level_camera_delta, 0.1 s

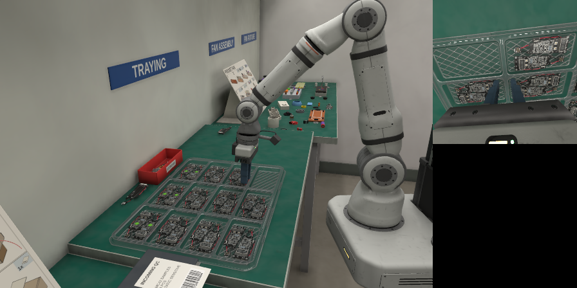R 76 483 966, -5 100 1, -33 -1 -94, 25. Base. Camera 1410, -1 35 94, 100 3 0

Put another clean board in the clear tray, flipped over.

R492501568502502504500 B500500500
